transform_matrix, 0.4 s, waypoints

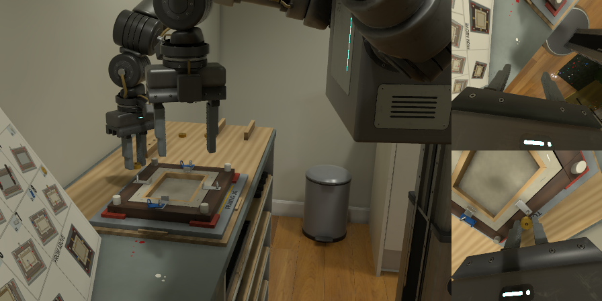R 557 -76 87, 0 0 -100, 62 78 0, 24. L 397 250 236, 0 0 -100, -96 -28 0, 64. Base. Camera 300 968 472, 5 -95 -32, -100 -5 1
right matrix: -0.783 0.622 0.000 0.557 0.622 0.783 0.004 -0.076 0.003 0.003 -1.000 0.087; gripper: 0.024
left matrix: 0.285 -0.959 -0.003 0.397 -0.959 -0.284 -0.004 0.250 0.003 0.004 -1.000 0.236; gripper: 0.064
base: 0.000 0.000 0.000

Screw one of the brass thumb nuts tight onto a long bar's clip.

right matrix: -0.783 0.623 0.000 0.553 0.623 0.783 0.004 -0.067 0.002 0.003 -1.000 0.075; gripper: 0.000
